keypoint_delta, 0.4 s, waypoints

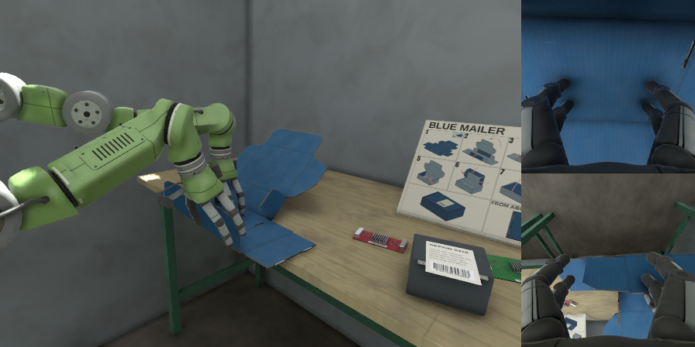R -91 306 630, 28 93 24, -64 0 77, 110, tips 18 -63 147, 18 63 146, -18 61 147, -18 -62 147. L -105 348 841, 2 100 2, -64 0 77, 110, tips 19 63 147, 18 -63 147, -18 -63 147, -18 63 146. Base. Camera 1165, 0 28 96, 100 -1 0

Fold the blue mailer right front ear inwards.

R502511464474509485480509479t500501500i500500500m500502500r500500500 L499514494497494504491504511t500499499i500501501m500500500 B500500500
